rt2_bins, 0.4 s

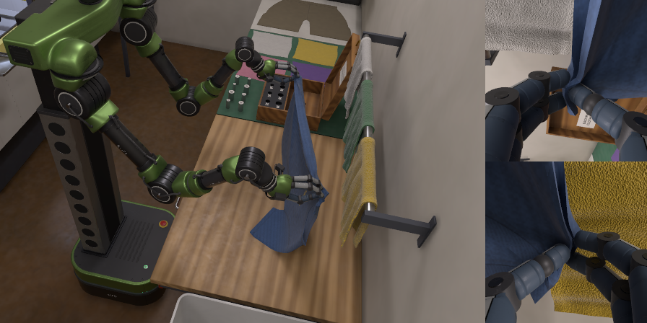R 812 -281 1203, 97 18 -17, 16 4 99, 0, tips 0 -5 144, 12 15 145, -12 8 149. L 682 322 1202, 97 21 -14, -14 -3 -99, 0, tips 0 10 145, 12 -5 147, -12 -5 147. Base. Camera 671 -1117 2128, -8 70 -71, 98 19 9

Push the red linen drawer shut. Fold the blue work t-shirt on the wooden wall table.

0 134 117 158 128 126 116 255 128 128 128 128 128 128 128 128 128 164 122 158 128 127 116 255 128 128 128 128 128 128 128 128 128 128 128 128
